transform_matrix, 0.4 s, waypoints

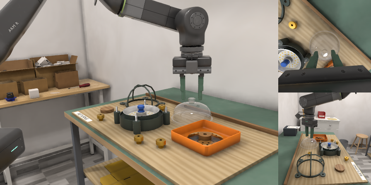R 708 166 89, 0 0 -100, 99 -11 0, 39. Camera 616 -608 298, -9 97 -24, 100 8 -5
matrix: 0.111 0.994 0.001 0.708 0.994 -0.111 -0.001 0.166 -0.001 0.001 -1.000 0.089; gripper: 0.039

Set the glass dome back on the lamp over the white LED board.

matrix: 0.111 0.994 0.001 0.708 0.994 -0.111 0.000 0.165 0.000 0.001 -1.000 0.084; gripper: 0.033
